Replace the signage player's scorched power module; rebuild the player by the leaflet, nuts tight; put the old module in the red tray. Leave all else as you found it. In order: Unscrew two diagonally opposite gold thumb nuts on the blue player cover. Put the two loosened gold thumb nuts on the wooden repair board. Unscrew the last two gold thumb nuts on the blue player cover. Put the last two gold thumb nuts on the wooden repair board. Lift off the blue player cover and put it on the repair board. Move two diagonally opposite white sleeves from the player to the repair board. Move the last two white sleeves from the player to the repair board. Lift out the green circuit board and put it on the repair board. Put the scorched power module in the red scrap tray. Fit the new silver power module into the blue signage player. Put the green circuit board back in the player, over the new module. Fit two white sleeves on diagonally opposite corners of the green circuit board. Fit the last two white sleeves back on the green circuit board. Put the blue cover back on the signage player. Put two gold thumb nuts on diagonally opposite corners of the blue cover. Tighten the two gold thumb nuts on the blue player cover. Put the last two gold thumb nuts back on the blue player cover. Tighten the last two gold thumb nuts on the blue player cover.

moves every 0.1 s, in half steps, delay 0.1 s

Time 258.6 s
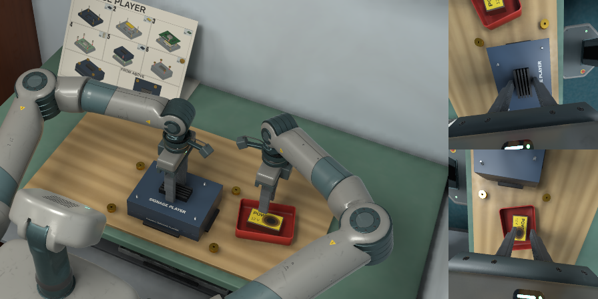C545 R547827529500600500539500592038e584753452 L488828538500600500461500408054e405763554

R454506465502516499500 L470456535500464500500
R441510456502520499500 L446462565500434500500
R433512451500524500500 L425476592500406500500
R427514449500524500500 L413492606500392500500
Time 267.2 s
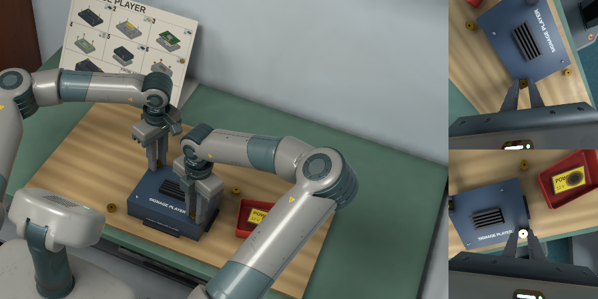C545 R502827517500600500563500422023e561727465 L475827560500600500423500436023e390765556

R498500496500648500500 L501498497500648500500
R499500498500610500500 L501498497500610500500
hold
hold
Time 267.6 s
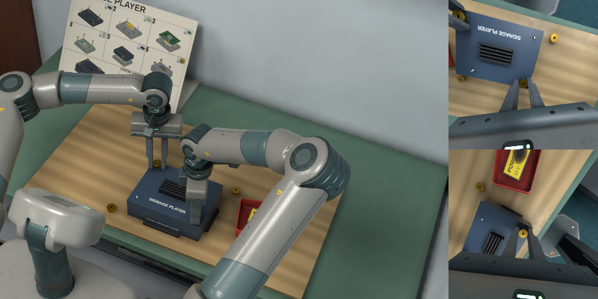C545 R502827517500600500489500401023e555719464 L475827560500600500400500509023e390768556

L501498497500510500500
hold
hold
R497500499500500500500
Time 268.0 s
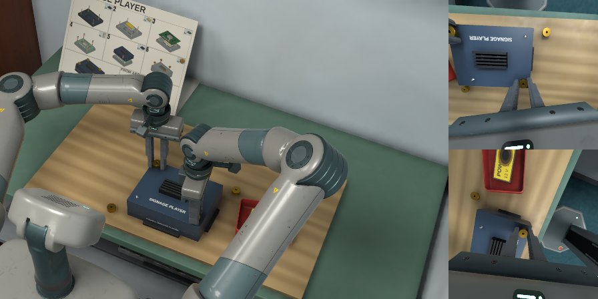C545 R502827517500600500477500403023e554718463 L475827560500600500402500521023e391769557

hold
R499498498
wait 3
R499498498500452500511 L501498497500452500511e500470496
R499500498500404500500 L501498497500404500500
R499500498500366500500 L499498498500366500500
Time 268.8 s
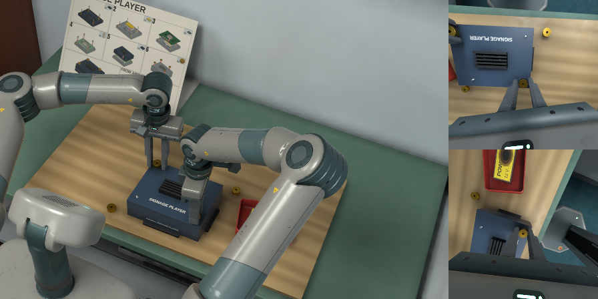C545 R502827517500600500481500402032e554718463 L475827559500600500401500517034e390768556

R499500498500352500500 L499500498500350500500e500474496
R499498498500348500500 L499498498500346500500
R499498498500346500500e533554512 L499498498500344500500
R499498498502344499500 L499498498500344500500
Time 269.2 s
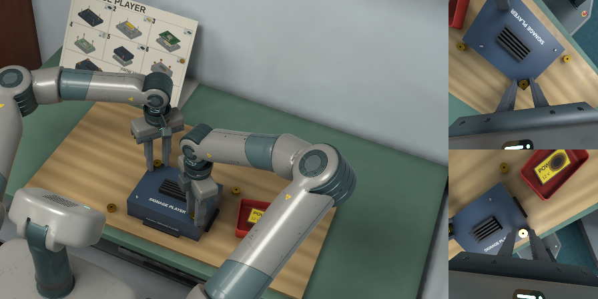C545 R502827517500600500554500416034e561727465 L475827559500600500417500444034e390762556

R499498498502344499500 L499498498502344499500
R499498498500344500500e526548508 L497498499502344499500
R500498500500344500500 L499498498502344499500e502478495
R499498498500344500500 L499498498500344500500
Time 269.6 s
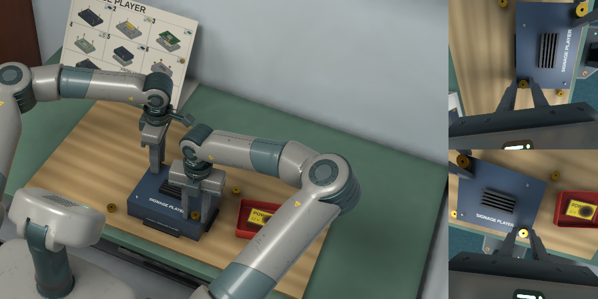C545 R502827517500600500599500485034e566734466 L475827559500600500487500401034e390759555

R499498498500344500500 L499496498499344498500
R501498497500344500500e517546510 L499498498500344500500
R499498498500344500500 L499496498502344499500
R499498498500344500500 L499498498500344500500e505472491
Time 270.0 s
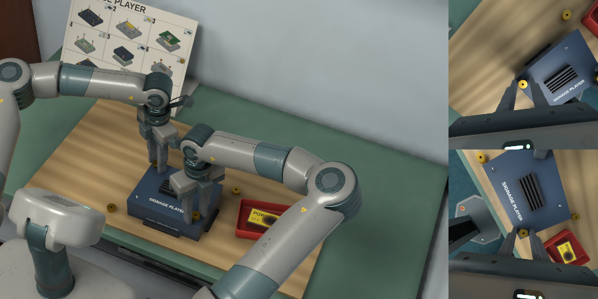C545 R502827517500600500576500565034e569741468 L475827559500600500566500425034e390756554

R499500498500344500500 L499498498500344500500
R499498498500344500500e508538509 L499498498500342500500
R500498500500344500500 L499498498500342500500
R499498498500342500500 L499496498502344499500
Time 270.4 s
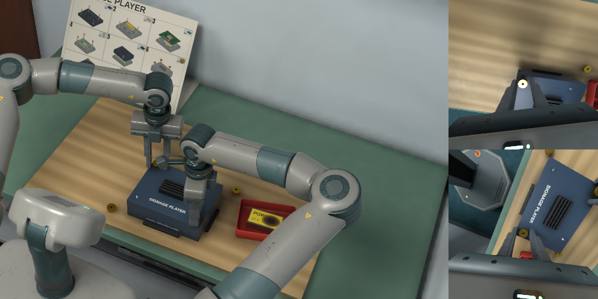C545 R502827517500600500501500600034e571748469 L475827559500600500600500501034e391751553

R499498498500342500500e507538510 L499498498500344500500
R499498498500352500500 L499498498500352500500
R499498498502392499500 L499498498500390500500
R499500498500438500500 L497498499
